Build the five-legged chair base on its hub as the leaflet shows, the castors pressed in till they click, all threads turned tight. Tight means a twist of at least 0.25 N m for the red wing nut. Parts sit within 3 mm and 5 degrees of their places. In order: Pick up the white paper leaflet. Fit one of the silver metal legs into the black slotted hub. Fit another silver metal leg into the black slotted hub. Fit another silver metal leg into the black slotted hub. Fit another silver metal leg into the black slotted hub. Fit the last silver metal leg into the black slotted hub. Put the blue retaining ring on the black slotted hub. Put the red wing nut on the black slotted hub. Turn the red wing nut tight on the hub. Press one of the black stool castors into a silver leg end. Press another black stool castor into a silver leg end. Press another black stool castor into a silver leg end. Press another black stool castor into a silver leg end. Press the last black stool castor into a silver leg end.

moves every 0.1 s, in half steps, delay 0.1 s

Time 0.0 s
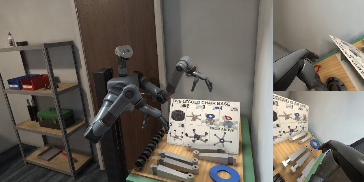C516 R512618472500600500597500476096t517487622i529606624m506607625r482607621e427631497 L601604572501600500403500524096t517513622i529394623m506393625r482393621e540627617

hold
R500496500 L500496500
R500486500e500488500 L500488500e500488500
R500474500e499474501 L500476500e500474500
R499464501e499464501 L499464501e499464501
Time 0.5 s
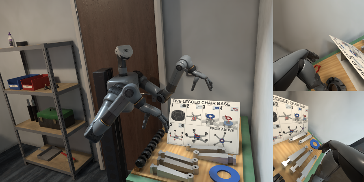C516 R512615472500600500597500476096t517487622i529606624m506607625r482607621e427628497 L601601572500600500403500524096t517513622i529394623m506393625r482393621e540624617

R499456501e501458499 L499454501e501456499
R500448500e503454494 L499448501e503452497
R500452500e503456497 L500452500e501454499
R501456501e501458499 L500456500e500456500
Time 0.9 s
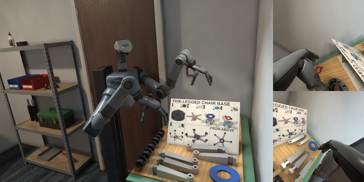C516 R512604472500600500597500476096t517487622i529606624m506607625r482607621e428619496 L601591572501600500403500525096t517513622i529394623m506393625r482393621e540614617

R501458501e500458500 L501458501e500458500
R500458500e500458500 L501458501e500458500
R499458501e499458501 L500458500e500458500
R499458501e499458501 L500458500e500458500
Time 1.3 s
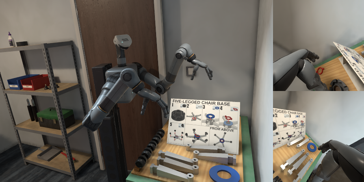C516 R512595472500600500597500476096t517487622i529606624m506607625r482607621e428609496 L601581572500600500403500524096t517513622i529394623m506393625r482393621e540605617

R500460500e500458500 L500458500e500460500
R500460500e500460500 L499460501e500460500
R500460500e499460501 L499462501e499462501
R500458500e500458500 L500460500e500458500
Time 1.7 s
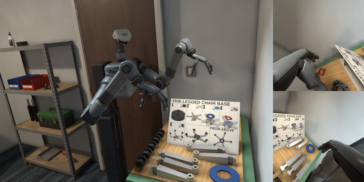C516 R512586472500600500597500476096t517487622i529606624m506607625r482607621e428600496 L601572572500600500403500524096t517513622i529394623m506393625r482393621e540596617

R500458500e500460500 L500458500e500458500
R500460500e500460500 L500458500e500458500
R499464501e497462503 L500464500e499462501
R499472501e496466507 L501472501e496468504
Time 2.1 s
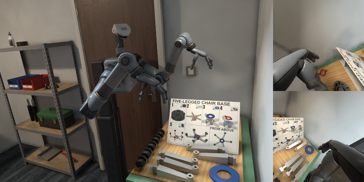C516 R512577472500600500597500476096t517487622i529606624m506607625r482607621e427591496 L601564572500600500403500524096t517513622i529394623m506393625r482393621e540587617

R501484501e497478506 L500484503
hold
hold
hold
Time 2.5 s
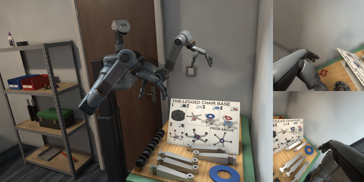C516 R512576473500600500597500476096t517487622i529606623m506607625r482607621e427589497 L601562572501600500403500524096t517513622i529394623m506393625r482393621e539585617

hold
hold
hold
Rr501494501 L500498500
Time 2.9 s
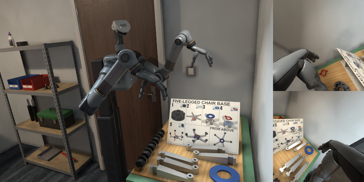C516 R512576472500600500597500476096t517487622i529606624m506607625r482607621e427589497 L601562572501600500403500524096t517513622i529394623m506393625r482393621e539585617

Rr503467498
Rr505439475
Rr504446454
Rr502471452
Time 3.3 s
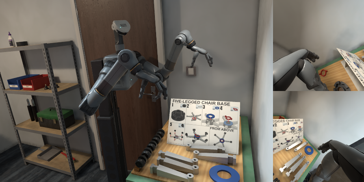C516 R512576472500600500597500476096t517487622i529606624m506607625r487547597e427589497 L601562572500600500403500524096t517513622i529394623m506393625r482393621e540584617

Rr500493474
Rr500498492
Rr500500495
R507502507501496501500t500505501i500496501m500495500 L504510510e504508513
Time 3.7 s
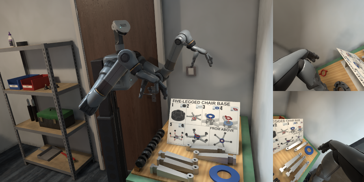C516 R512575472500600500597500476096t517487622i529606624m506607625r487540570e427589497 L601562572501600500403500524096t517513622i529394623m506393625r482393621e539584617

R523506522501490504500t500510502i499490501m500489500 L514530525e513524538
R544512541501480507500t500514502i499489501m500488500 L526554545e520540568
R565518559500472511500t500512501i499488500m500488500 L536574561e523548599
R580524570499466513500t500507500i499489500m500488500 L543586570e521544619
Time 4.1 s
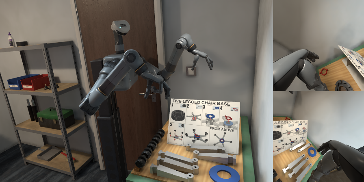C516 R521578480494600500599506490077t517500625i528593625m506594625r487541567e431585492 L606572580501600501403501525096t517513622i529394623m506393625r482393621e543592631

R588526579500462514500i499489500m500488500 L542588572e514536626
R590528583500458514500t500503498i499489500m500488500 L537586570e499534606
R591528584499458513500t500509500i499489500m500488500 L534582568e484536576
R480476517497512494500t500511500i500495500m500495500e480516512 L489470509494502500500e501490470 B500500505
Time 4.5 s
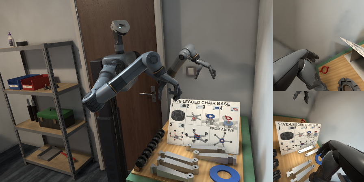C516 R538586490483599499597517519055t517507624i526579625m506578625r487541567e445572483 L611585583501600503403500526096t517513622i529394623m506393625r482393621e545598649

R443462498t500511500i499495500m500495500e445552533 L492476528
R462482513t500510500e466534523 L492490525
R492492509t500501500i500496500m500496500r500500499 L497500503
R503506483501502501500t500501499i500497499m500497499r500500497
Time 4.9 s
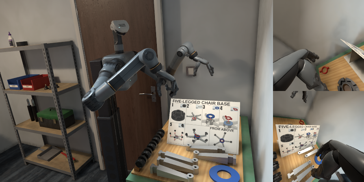C516 R529581491488599498599512506039t517518624i526574625m506574625r487541567e439577486 L608581588502600498404502528096t517513622i529394623m506393625r482393621e545597647

Rt500501499 L507504490500500500500 B500500502
Rr500500497
R507498507r500500497 L506498500500502500500
Rt500508500i500496500m500496500 L510500501
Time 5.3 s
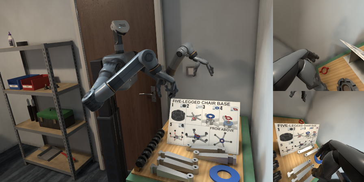C516 R530582489488599499599512506036t517519623i526571624m506571624r487541563e437579487 L608581586501600498404502528096t517513622i529394623m506393625r482393621e545597645

R506498506t500500501i500502501m500501501r500500504 Le490504479
Rt500500501m500503501 Le480510463
R503500503r500500504 L501504501
Ri500501500 Le493504487
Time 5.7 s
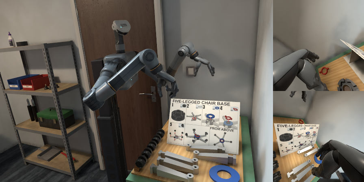C516 R531581490487599499599513506036t517520624i526573625m506573625r487540566e437579487 L610582587501600498404501528096t517513622i529394623m506393625r482393621e542598640

R496500499
R499500501 L499498501
L501500504
R504500504 L503500506
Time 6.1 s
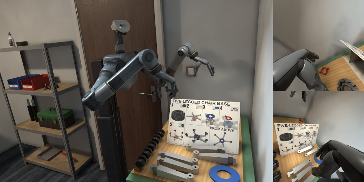C516 R530582489488599499599512506036t517520624i526573625m506573625r487540567e437579487 L609581586501600498404502528096t517513622i529394623m506393625r482393621e542598640

R506500506500498500500
R517504514499492501500
R531510528500486503500
R550516546500478503500
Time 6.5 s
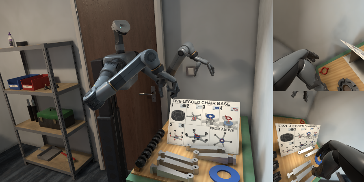C516 R534583493486599498598514511036t517520624i526573625m506573625r487540567e440576485 L609581587501600498404502528096t517513622i529394623m506393625r482393621e542598640

R567520560499470504500 L501502501
R577522570499466504500
R580524573499464504500
R579526574499464504500e599482490
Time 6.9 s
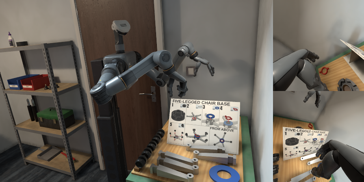C516 R549588507483598493592518535036t517520624i526573625m506573625r487540567e454567480 L609582587501600498404502528096t517513622i529394623m506393625r482393621e542598640

R579526574500464503500e606510503
R580526575499464501500
R582526577497462503500
R580526578497462503500
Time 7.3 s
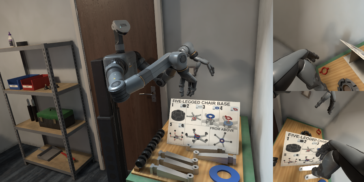C516 R566593522482597486579523558036t517520624i526573625m506573625r487540567e479570483 L609582587501600498404502528096t517513622i529394623m506393625r482393621e542598640

R580526578497464503500
R579526577497464503500
R577526575496464501500
R573526571496466501500
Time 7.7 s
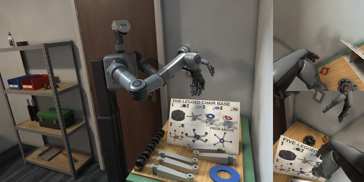C516 R584599538483596479560527576036t517520624i526573625m506573625r487540567e502572494 L609582587501600498404502528096t517513622i529394623m506393625r482393621e542598640

R566524564496468501500
R552522553497474500500
R539520541499482499500
R523518525499488499500
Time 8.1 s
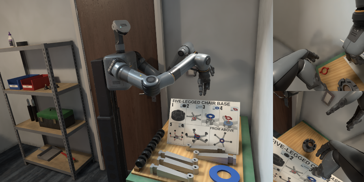C516 R596604549486596474544529585036t517520624i526573625m506573625r487540567e515572505 L610582587501600498404502528096t517513622i529394623m506393625r482393621e542598640

R513514513499492499500
R506508506
hold
hold
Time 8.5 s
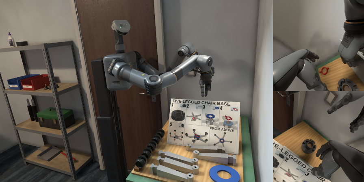C516 R598606551488595473541530586036t517520624i526573625m506573625r487540567e517572508 L609582587501600498404502528096t517513622i529394623m506393625r482393621e542598640

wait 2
R496512493496500504500
R491528486489500506500
R487546479480500509500
R484556473475500512500
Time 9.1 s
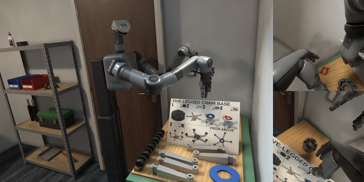C516 R596610549485593467540536584036t517520624i526573625m506573625r487540567e517572508 L609582587501600498404502528096t517513622i529394623m506393625r482393621e542598640

R486550478479498510500
R491534486486498509500
R496516493493500504500
hold
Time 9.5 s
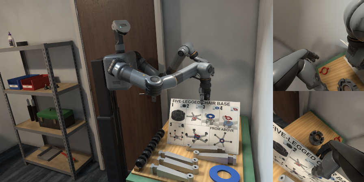C516 R594620544479587455536550579036t517520624i526573625m506573625r487540567e518573509 L609582587501600498404502528096t517513622i529394623m506393625r482393621e542598640

hold
Rt500507500i499495500m500495500
hold
Rt500506500i499495500m500495500
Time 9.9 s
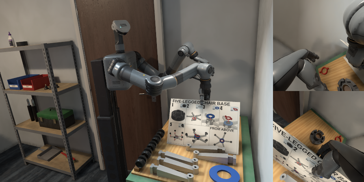C516 R594620544479587455536550579028t517525624i526569625m506570625r487540567e517574509 L609582587501600498404502528096t517513622i529394623m506393625r482393621e542598640

Rt500505500i499494500m500495500
Rt500505500i499494500m500495500
Rt500505500i499494500m500495500
Rt500505500i499494500m500495500
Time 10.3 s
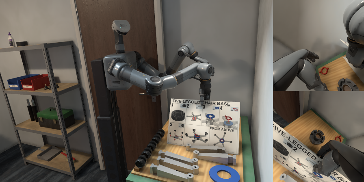C516 R594620544479587455536550579016t517531624i525563625m506564625r487540567e517574509 L609582587501600498404502528096t517513622i529394623m506393625r482393621e542598640

Rt500505500i499494500m500495500
Rt500506500i499494500m500494500
Rt500506500i499494500m500494500
Rt500506500i499494500m500494500
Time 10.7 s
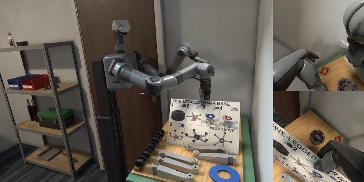C516 R594620544479587455536550579003t517537624i524555625m506557625r487540567e517574509 L609582587501600498404502528096t517513622i529394623m506393625r482393621e542598640

Rt500501499i500496499m500494499
R497496494t502517493i499491496m500493496r500500499
R493490482t504532484i499483492m500487492r500500497
R487482470t507543474i498477488m500482488
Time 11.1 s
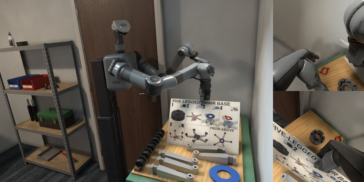C516 R593619542479587455536550579000t517539623i524553625m506553624r487540566e517573508 L610582587501600498404502528096t517513622i529394623m506393625r482393621e542598640

R480478461t507541476r500500497
R477474455r500500497
R478476456r500500497
R483482463499500501500r500500497
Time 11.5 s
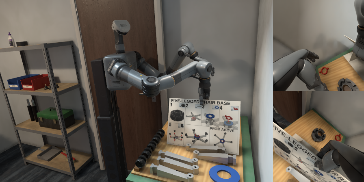C516 R589614533479587455536550579000t516540623i524553625m506553624r487541562e511572502 L609582587501600498404502528096t517513622i529394623m506393625r482393621e542598640

R487488473
R493480482t508541475r500501497
R496462490
R496440496
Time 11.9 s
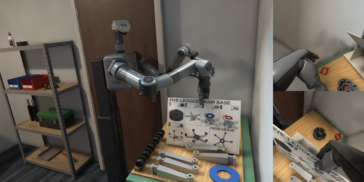C516 R587609528479587455536550579000t516540623i524553625m506553624r487541558e509570499 L610582587501600498404501528096t517513622i529394623m506393625r482393621e542598640

R490420496r500501498
R477408489e496454482
R460404478e476440465
R440416467500502500500e454432452
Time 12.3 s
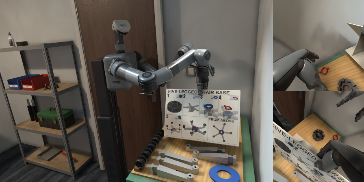C516 R582591526479586454536550579000t516540623i524553625m506553624r486542556e507561495 L610582587501600498404501528096t517513622i529394623m506393625r482393621e542598640

R422438457500504500500e430438446
R413458452
R413472452i498476487r500501500
R423484459500502503500
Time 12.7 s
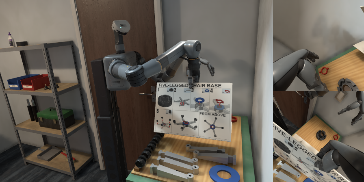C516 R564581516479587455538550578000t516540623i524553625m506553624r486543556e490551484 L609582587501600498404502528096t517513622i529394623m506393625r482393621e542598640

R439490468499504501500
R457496478
R473502485
R484502490
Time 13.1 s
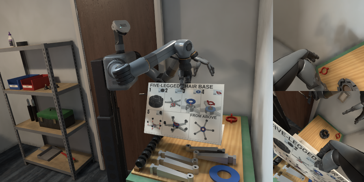C516 R554580510478586455539550577000t516540623i524553625m506553624r486543556e479548480 L609582587501600498404502528096t517513622i529394623m506393625r482393621e542598640

R494500497
hold
hold
R499498501
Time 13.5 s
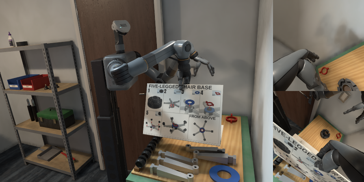C516 R554581510477586455539550577000t516540623i524553625m506553624r486543556e478547480 L610582587501600498404502528096t517513622i529394623m506393625r482393621e542598640

hold
hold
hold
B498500496
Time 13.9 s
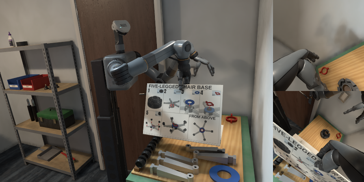C516 R553581510477586455539550577000t516540623i524553625m506553624r486543556e478547480 L609582587501600498404502528096t517513622i529394623m506393625r482393621e542598640

B491500486
R499498501500500500500 B481500471
R490496499 L490494499 B472501456
L484492497 B464502443
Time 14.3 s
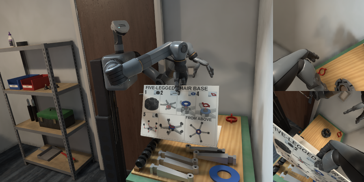C516 R541581505474586457544551574000t516540623i524553625m506553624r486543556e461548481 L602582578500600498406501535096t517513622i529394623m506393625r482393621e537598635

R483494499t509541475m500483490 L485492496 B457503434
B453503430
B451503428
B452503429
